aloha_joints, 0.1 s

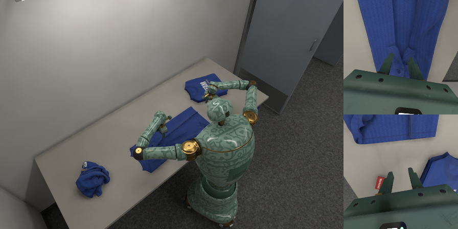R joints 110 50 -93 115 -123 105 105, 492 -209 910, 9 2 -100, 95 30 9, 40. L joints 96 67 -75 128 135 -121 11, 416 281 914, -1 0 -100, -100 4 1, 40. Torso joints 217. Base. Camera -483 670 2342, 56 -30 -77, -50 -87 -3
[1.680, 1.163, -1.315, 2.232, 2.350, -2.119, 0.185, 0.36, 1.926, 0.874, -1.631, 2.013, -2.138, 1.827, 1.829, 0.37, 0.217, 0.000, 0.000, 0.000]

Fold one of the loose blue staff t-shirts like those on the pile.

[1.678, 1.166, -1.314, 2.233, 2.348, -2.118, 0.181, 0.36, 1.926, 0.872, -1.630, 2.013, -2.138, 1.828, 1.831, 0.37, 0.216, -0.006, -0.044, -0.021]
